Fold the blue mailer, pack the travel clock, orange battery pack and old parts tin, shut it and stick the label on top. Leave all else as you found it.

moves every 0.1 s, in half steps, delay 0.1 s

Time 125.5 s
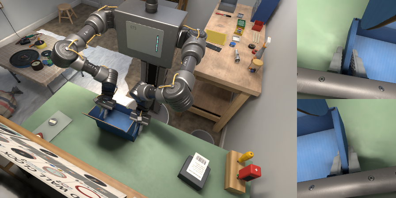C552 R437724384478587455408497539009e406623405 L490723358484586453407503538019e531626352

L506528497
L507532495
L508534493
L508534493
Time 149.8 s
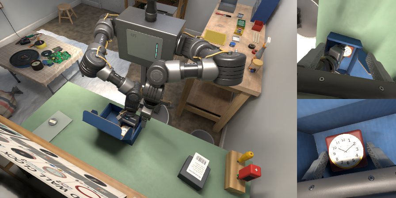C552 R472728362481591462410500545090e438629398 L503676355493600503462500408090e567592356

R500476500
R500438500
R497404501
R495386504
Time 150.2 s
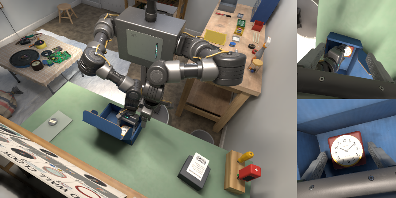C552 R472722362481591462410500544090e437624398 L503676355493600503462500408090e567592356

R470398518e469410519
R433432538499500502500e449412527
R401466555497500501500e422436530
R383488563496502503500e404466529
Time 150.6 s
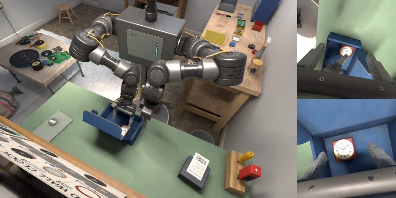C552 R466703366481590461410500544090e430606402 L503675355493600503462500408090e567591356

R377500565e396486532
R378506563496500503500e391494536
R378508547496500503500e389502544
R376512525496500503500e384514553
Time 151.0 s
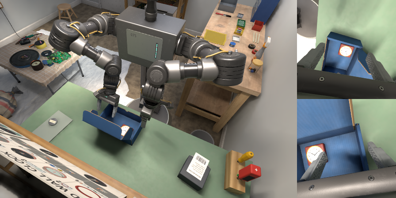C552 R442701379480589459410500545090e409602409 L503675355493600503462500408090e567592356

R373518498494500503500e372540562
R373522473493500505500
R373526457493500505500
R378526448491498504500
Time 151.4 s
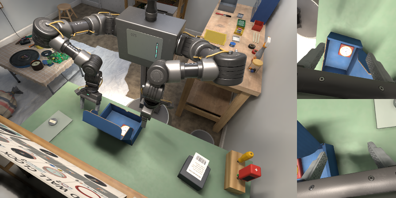C552 R416705380478586455410500544090e384608422 L503675355493600503462500408090e567592356

R379524447491498504500
R380522448490500506500e436542567
R380524448488500505500e451538555
R381524446489498503500
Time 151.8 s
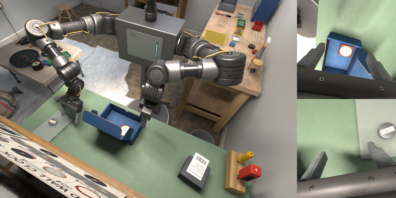C552 R390710370475583450410500544090e367618437 L503675355493600503462500408090e567591356

R380524445489498503500
R380524445491498504500
R383524442491498504500
R387522435489498503500
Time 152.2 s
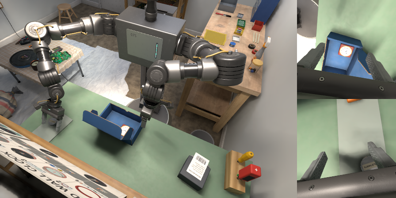C552 R365716359473579445410500543090e360626445 L503675355493600503462500408090e567592356

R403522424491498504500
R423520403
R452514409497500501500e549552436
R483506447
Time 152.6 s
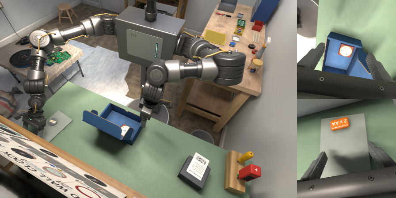C552 R343721344472576441409499542090e364635439 L502675356493600503462500408090e567592356

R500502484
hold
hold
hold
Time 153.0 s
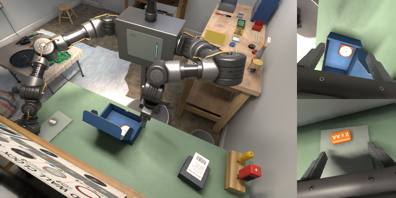C552 R341722338472576441409500542090e368640434 L503675355493600503462500408090e567592356

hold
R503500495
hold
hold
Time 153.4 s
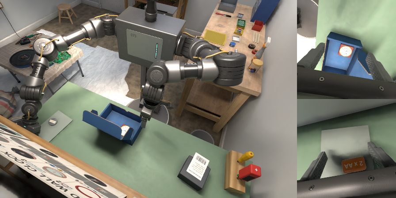C552 R341722337472575441409500542090e368640434 L503676355493600503462500408090e567592356

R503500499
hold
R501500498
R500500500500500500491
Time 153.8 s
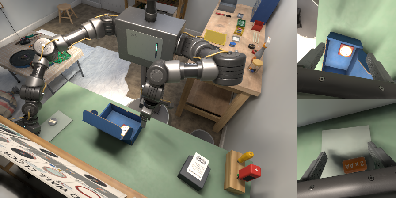C552 R341722337472575441409500542090e368640434 L503675355493600503462500408090e567592356

R504500518512500495500
R508502539527498488500
R508504543534496484500
R505506537534496484500
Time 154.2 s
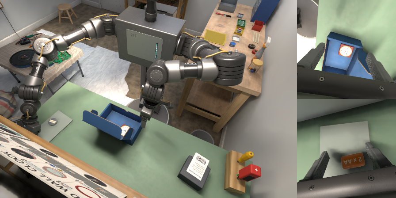C552 R342722341476581447409500542081e369638433 L502675355493600503462500408090e567592356

R501514523524498490500
R501524507512500495500
R500524500
R499512497500500500466
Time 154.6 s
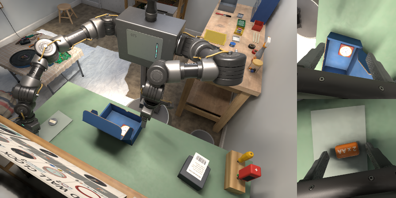C552 R343725346483590461408500540081e373638428 L503676355493600503462500408090e567592356

R498504499
hold
hold
hold
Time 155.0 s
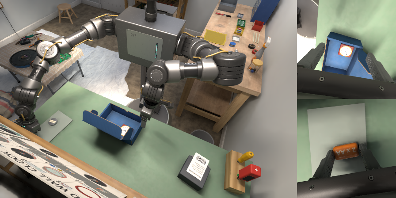C552 R342727346483590461408500540052e374639427 L503675356493600503462500408090e567592356

hold
R502502501500500500493
R502502501500500500504
hold
hold
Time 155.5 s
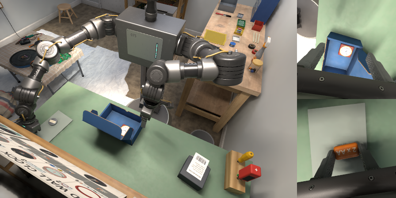C552 R343727346483590461408500540051e374639427 L503675355493600503462500408090e567592356

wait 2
R511484529
R528468561
R539462590
R554470605
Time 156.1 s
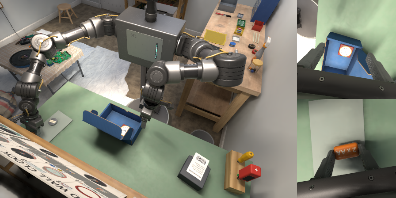C552 R346723353482590461409500540051e367635434 L503676355493600503462500408090e567592356

R579472594501502498500
R604472569e480464539
R619472545
R627472536502502501500
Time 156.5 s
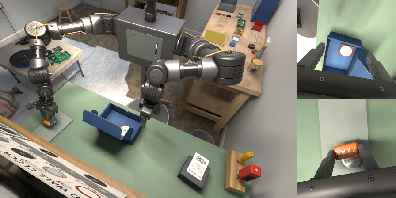C552 R364718371483590461409500541051e358627449 L502675356493600503462500408090e567592356

R629472530
R628472532501502498500
R628472529501502498500e546466437
R628472529
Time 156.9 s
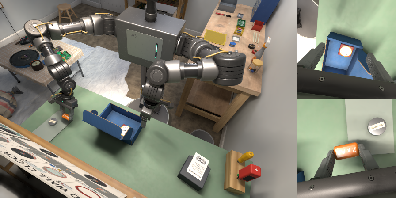C552 R390712377482590461409500542051e362622443 L503675355493600503462500408090e567592356

R629472530502502501500
R630472529500504500500
R632474518e620444406
R631478504e639438410
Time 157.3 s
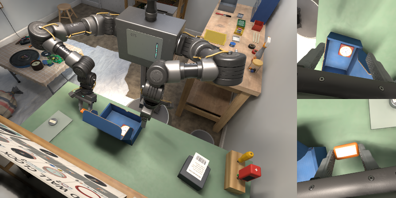C552 R417706383482590461410500544051e376615427 L503676355493600503462500408090e567592356

R623484476502502501500e631462424
R613490453e615488440
R601496433e601502453
R591498427e589508462
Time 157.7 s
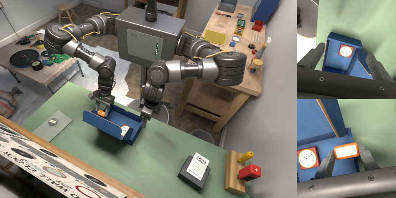C552 R441704376480591463411499545051e402607410 L503676355493600503462500408090e567592356

R556498453
R521498482
R501498498
hold
